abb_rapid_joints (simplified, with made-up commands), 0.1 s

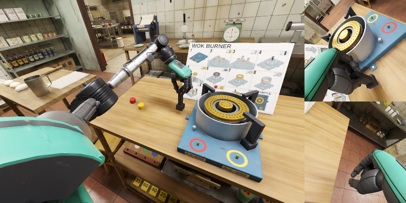R joints 112 72 -92 109 75 -70 41, 548 -297 178, -1 0 -100, 100 0 -1, 0, tips 15 38 124, 16 55 126, 6 44 74, -10 40 66, -21 39 60. L joints 77 50 -45 62 101 -97 -73, 570 336 123, 0 -1 -100, -12 99 -1, 8, tips 15 -35 124, 23 -58 125, 6 -59 125, -10 -40 58, -21 -40 53. Torso joints 220. Base. Head 43 30. Camera 136 62 445, 55 60 -59, 68 -73 -11
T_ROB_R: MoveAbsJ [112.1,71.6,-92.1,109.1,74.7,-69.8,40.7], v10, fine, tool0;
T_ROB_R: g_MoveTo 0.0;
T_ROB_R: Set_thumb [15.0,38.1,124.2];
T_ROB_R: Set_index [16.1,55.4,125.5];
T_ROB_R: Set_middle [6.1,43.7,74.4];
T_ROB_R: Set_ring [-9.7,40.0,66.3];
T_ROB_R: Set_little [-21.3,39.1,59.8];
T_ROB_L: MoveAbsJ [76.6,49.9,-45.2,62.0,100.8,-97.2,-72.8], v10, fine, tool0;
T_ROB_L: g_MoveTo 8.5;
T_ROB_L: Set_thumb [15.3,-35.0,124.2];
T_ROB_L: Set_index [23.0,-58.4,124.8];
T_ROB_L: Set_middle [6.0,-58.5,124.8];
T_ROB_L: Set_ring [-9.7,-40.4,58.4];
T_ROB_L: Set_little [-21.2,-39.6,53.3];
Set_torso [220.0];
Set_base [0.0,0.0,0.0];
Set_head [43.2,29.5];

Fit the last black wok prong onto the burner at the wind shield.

T_ROB_R: MoveAbsJ [112.0,71.6,-92.1,109.1,74.6,-69.8,40.6], v10, fine, tool0;
T_ROB_R: Set_thumb [15.0,38.2,124.2];
T_ROB_R: Set_index [16.0,55.3,125.5];
T_ROB_R: Set_middle [6.1,43.7,75.1];
T_ROB_R: Set_ring [-9.8,40.0,66.8];
T_ROB_R: Set_little [-21.3,39.2,60.3];
T_ROB_L: MoveAbsJ [73.1,55.4,-43.9,75.6,106.9,-99.0,-70.4], v600, fine, tool0;
T_ROB_L: g_MoveTo 0.0;
T_ROB_L: Set_thumb [18.1,-59.3,114.2];
T_ROB_L: Set_index [21.3,-46.8,120.1];
T_ROB_L: Set_middle [5.4,-47.4,119.2];
T_ROB_L: Set_ring [-9.8,-40.8,57.8];
T_ROB_L: Set_little [-21.1,-40.4,51.9];
